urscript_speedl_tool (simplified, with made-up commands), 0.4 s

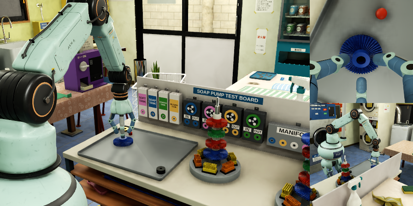R -148 553 1237, 0 100 -1, 91 0 -42, 42, tips 0 -29 147, 25 14 147, -25 15 147. Base. Camera 1359, -1 33 95, 100 2 0

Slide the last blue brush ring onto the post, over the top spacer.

speedl(in_tool([0.001, 0.000, 0.052, 0.02, 0.01, 0.00]), a=5)
rq_move(179)
set_thumb([0.000, 0.000, 0.000])
set_index([0.000, 0.000, 0.000])
set_middle([0.000, 0.000, 0.000])
set_base([0.000, 0.000, 0.000])
